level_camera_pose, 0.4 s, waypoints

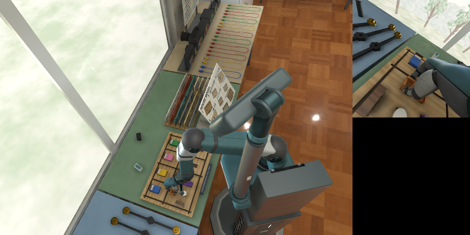R -194 1376 423, 3 97 -25, -94 12 33, 8, tips 16 31 124, 15 63 125, 6 45 63. Base. Camera 2203, -10 82 57, 99 12 0
R451844356503597475406512533008t500500500i500500500m500500500 B500500500

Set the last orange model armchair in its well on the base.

R451845356503597476406512533000t500517495i503482494
